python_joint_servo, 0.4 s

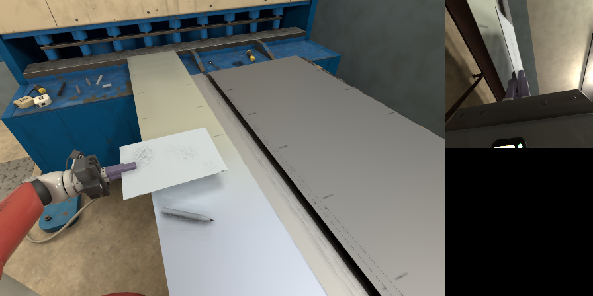R joints -72 -12 18 123 -87 88 22, 269 299 55, 100 0 0, 0 0 100, 1. Torso joints 131. Camera 354 -191 506, 24 70 -67, 94 -35 -2
arm.servo_j([-1.257, -0.211, 0.307, 2.154, -1.513, 1.533, 0.386])
arm.gripper.move(0.001)
torso.move(0.131)

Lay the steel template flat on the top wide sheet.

arm.servo_j([-1.259, -0.204, 0.305, 2.173, -1.534, 1.541, 0.413])
arm.gripper.move(0.000)
torso.move(0.173)
